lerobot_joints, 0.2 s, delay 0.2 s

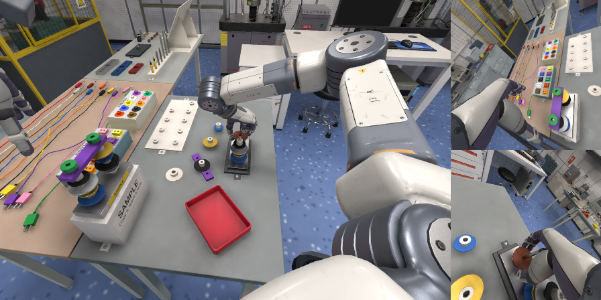R joints 105 50 -124 94 -107 97 -41, 542 -416 66, 0 -2 -100, -12 -99 2, 48, tips 15 15 124, 24 78 125, 6 78 125, -10 40 63, -21 40 56. L joints 105 29 -72 106 73 -101 73, 524 63 328, 0 0 -100, -100 0 0, 96, tips 15 12 123, 21 -106 124, 4 -106 125, -13 -107 122, -28 -104 102. Torso joints 604. Base. Head -36 45. Camera 117 -48 539, 58 -42 -70, -58 -81 0
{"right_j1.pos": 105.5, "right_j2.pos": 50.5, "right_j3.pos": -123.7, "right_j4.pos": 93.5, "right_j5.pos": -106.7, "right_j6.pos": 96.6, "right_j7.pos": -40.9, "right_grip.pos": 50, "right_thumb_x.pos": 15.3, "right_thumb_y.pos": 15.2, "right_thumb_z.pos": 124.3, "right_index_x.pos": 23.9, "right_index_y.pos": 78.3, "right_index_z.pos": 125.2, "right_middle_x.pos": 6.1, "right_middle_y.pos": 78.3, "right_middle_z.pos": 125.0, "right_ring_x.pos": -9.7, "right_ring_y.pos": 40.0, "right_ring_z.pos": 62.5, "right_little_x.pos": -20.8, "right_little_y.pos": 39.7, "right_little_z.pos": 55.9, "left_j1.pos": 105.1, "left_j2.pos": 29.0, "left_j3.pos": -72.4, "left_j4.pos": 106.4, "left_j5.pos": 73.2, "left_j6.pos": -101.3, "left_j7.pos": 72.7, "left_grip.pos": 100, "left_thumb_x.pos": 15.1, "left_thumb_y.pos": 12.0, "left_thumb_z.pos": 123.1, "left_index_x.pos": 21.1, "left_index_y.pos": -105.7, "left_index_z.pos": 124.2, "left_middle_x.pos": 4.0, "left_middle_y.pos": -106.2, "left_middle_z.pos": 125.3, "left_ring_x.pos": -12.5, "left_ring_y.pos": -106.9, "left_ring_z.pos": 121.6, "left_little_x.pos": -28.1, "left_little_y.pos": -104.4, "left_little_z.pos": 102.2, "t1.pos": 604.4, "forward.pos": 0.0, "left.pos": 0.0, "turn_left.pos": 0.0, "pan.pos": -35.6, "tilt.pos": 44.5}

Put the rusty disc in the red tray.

{"right_j1.pos": 106.3, "right_j2.pos": 50.7, "right_j3.pos": -123.3, "right_j4.pos": 93.8, "right_j5.pos": -106.4, "right_j6.pos": 97.4, "right_j7.pos": -41.4, "right_grip.pos": 35, "right_thumb_x.pos": 16.1, "right_thumb_y.pos": 29.4, "right_thumb_z.pos": 122.4, "right_index_x.pos": 23.5, "right_index_y.pos": 70.8, "right_index_z.pos": 124.4, "right_middle_x.pos": 6.0, "right_middle_y.pos": 70.7, "right_middle_z.pos": 123.2, "right_ring_x.pos": -9.7, "right_ring_y.pos": 40.0, "right_ring_z.pos": 59.0, "right_little_x.pos": -20.9, "right_little_y.pos": 40.1, "right_little_z.pos": 53.0, "left_j1.pos": 105.0, "left_j2.pos": 29.0, "left_j3.pos": -72.4, "left_j4.pos": 106.4, "left_j5.pos": 73.2, "left_j6.pos": -101.3, "left_j7.pos": 72.7, "left_grip.pos": 100, "left_thumb_x.pos": 15.1, "left_thumb_y.pos": 12.0, "left_thumb_z.pos": 123.1, "left_index_x.pos": 21.1, "left_index_y.pos": -105.7, "left_index_z.pos": 124.2, "left_middle_x.pos": 4.0, "left_middle_y.pos": -106.2, "left_middle_z.pos": 125.3, "left_ring_x.pos": -12.5, "left_ring_y.pos": -106.9, "left_ring_z.pos": 121.6, "left_little_x.pos": -28.1, "left_little_y.pos": -104.4, "left_little_z.pos": 102.2, "t1.pos": 604.4, "forward.pos": -0.1, "left.pos": 0.0, "turn_left.pos": 0.0, "pan.pos": -35.6, "tilt.pos": 44.5}
